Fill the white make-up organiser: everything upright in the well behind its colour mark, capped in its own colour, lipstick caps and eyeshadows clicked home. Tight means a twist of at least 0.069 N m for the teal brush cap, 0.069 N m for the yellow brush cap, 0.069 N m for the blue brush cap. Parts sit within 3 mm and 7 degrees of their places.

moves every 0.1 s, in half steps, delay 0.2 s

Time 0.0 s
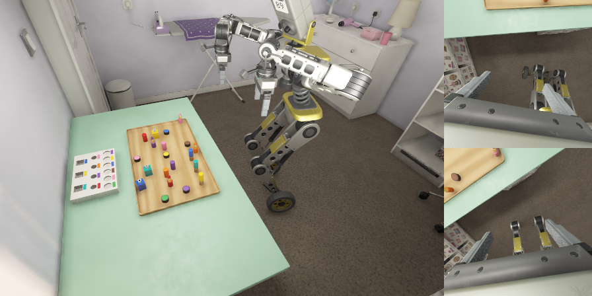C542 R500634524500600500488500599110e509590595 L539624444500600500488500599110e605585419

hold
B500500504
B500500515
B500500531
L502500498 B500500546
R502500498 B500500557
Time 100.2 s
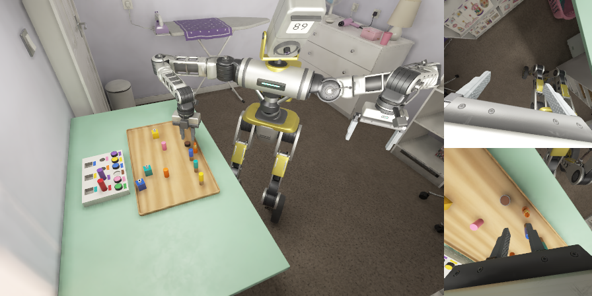C542 R468671449500600500599500486034e431614511 L621623393500600500407500537110e675585439

R504510500
hold
hold
R498512500
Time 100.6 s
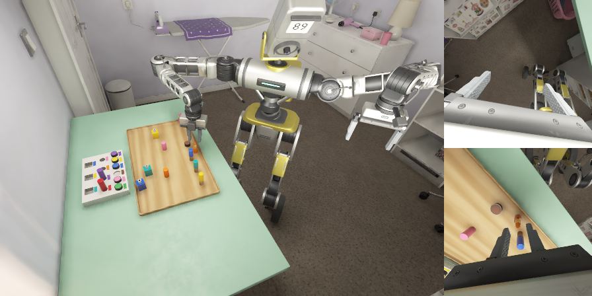C542 R473675451499600500599500486034e431614510 L621623393500600500407500537110e675585439

R498526500
R500544500
R500556500
R500550500
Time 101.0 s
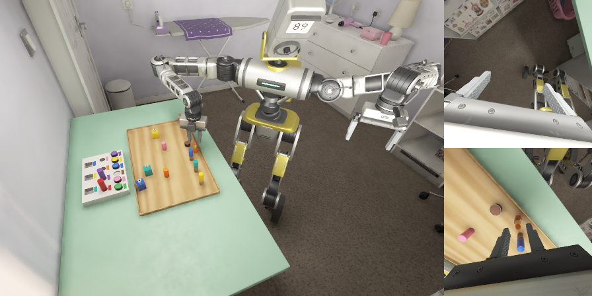C542 R472678451500600500599500486034e431615510 L621624393500600500407500537110e675585439

R500534500
R500516500
hold
R500500500
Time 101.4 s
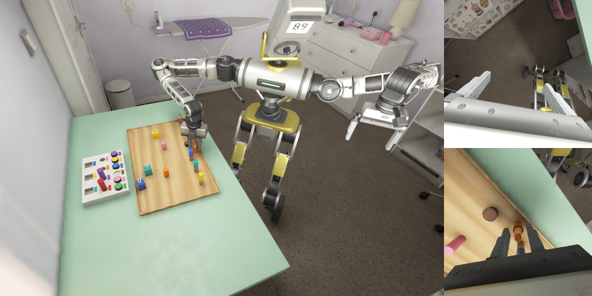C542 R472688451500600500599500486034e431618508 L621623393500600500407500537110e675585439

R500500500500500500466
hold
hold
hold
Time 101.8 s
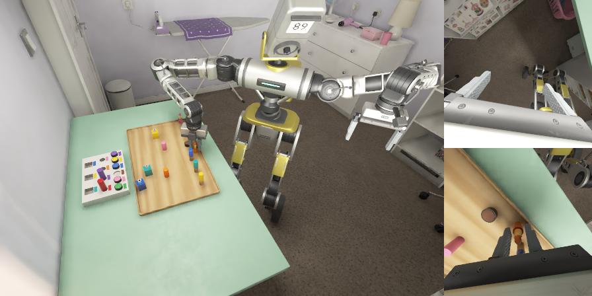C542 R472688451500600500599500486020e431618508 L621624393500600500407500537110e675585439

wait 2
R500484500
R496466502
R480442507
R461428516
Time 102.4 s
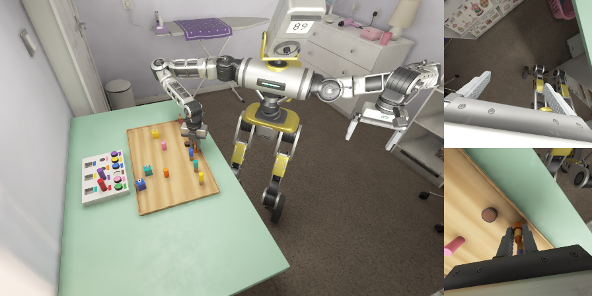C542 R472687451500600500599500486019e431618509 L621624393500600500407500537110e675585439

R440430524
R424440531
R410452537
R406464538
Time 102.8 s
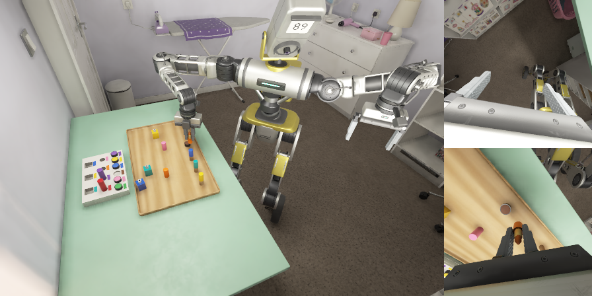C542 R465674454500600500599500486019e433613519 L621624393500600500407500537110e675585439

R402476538500500500500
R400482538
R399490540e518500539
R399496540e514504529
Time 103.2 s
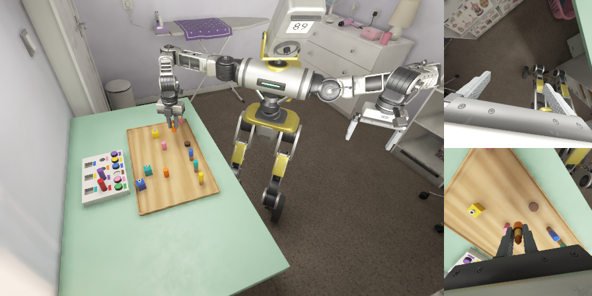C542 R445665462500600500599500486019e438611534 L621624393500600500407500537110e675585439

R399500540e511504519
R399500540
R399500540
R399500540
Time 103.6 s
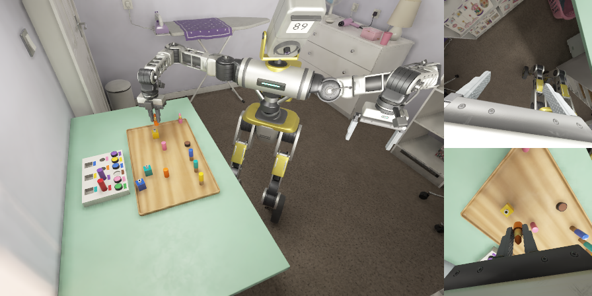C542 R423664471501600500599499486019e442611541 L621623393500600500407500537110e675585439

R399502540
R400500538
R402500536
R410500535
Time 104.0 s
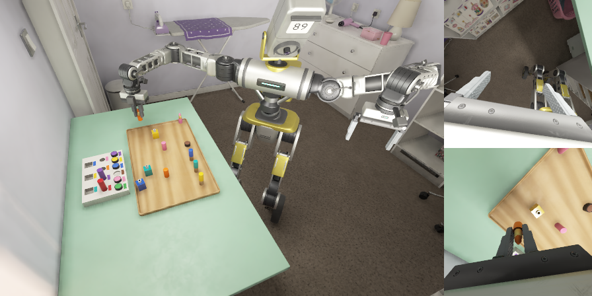C542 R402664480501600500599499486019e441610541 L621623393500600500407500537110e675585439

R432500526
R457500515
R480500505
R494500500
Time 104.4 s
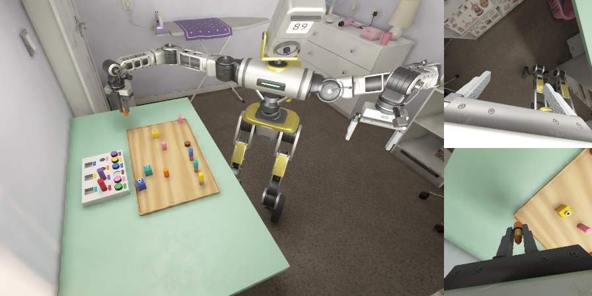C542 R383664488501600500599499486019e438611535 L621623393500600500407500537110e675585439

hold
hold
B504500505
B516500517
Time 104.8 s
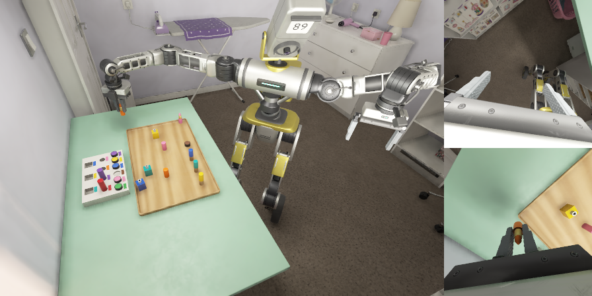C542 R381664489500600500599500486019e437611533 L621624393500600500407500537110e675585439

B532501534
R498502492 L500502496 B546502548
B553503555
B552503555
